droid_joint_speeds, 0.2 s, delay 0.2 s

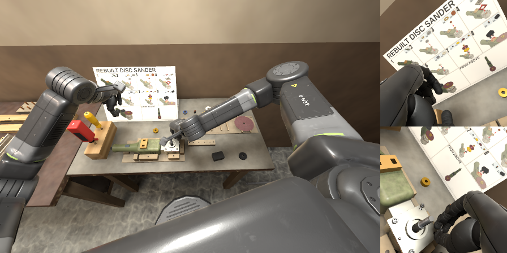R joints 85 33 -116 120 29 -65 94, 407 -66 89, 2 1 -100, 97 25 2, 2, tips 15 38 124, 24 54 126, 7 55 125, -10 41 64, -21 39 58. L joints 55 32 -44 107 40 -92 39, 517 140 235, 0 0 -100, -98 18 0, 17, tips 17 -24 106, 17 -69 107, 6 -44 74, -10 -40 66, -22 -40 59. Torso joints 358. Base. Head -17 53. Camera 66 -22 641, 56 -18 -81, -30 -95 0

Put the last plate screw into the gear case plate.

[-0.01, 0.00, 0.00, 0.00, 0.00, 0.00, 0.00, 1.00, 0.000, 0.000, 0.000, 0.000, 0.000, 0.000, 0.000, 0.000, 0.000, 0.000, 0.000, 0.000, 0.000, 0.000, 0.000, 0.00, 0.00, 0.00, 0.00, 0.00, 0.00, 0.00, 0.82, 0.000, 0.000, 0.000, 0.000, 0.000, 0.000, 0.000, 0.000, 0.000, 0.000, 0.000, 0.000, 0.000, 0.000, 0.000, 0.000, 0.000, 0.000, 0.00, 0.00, 0.00]
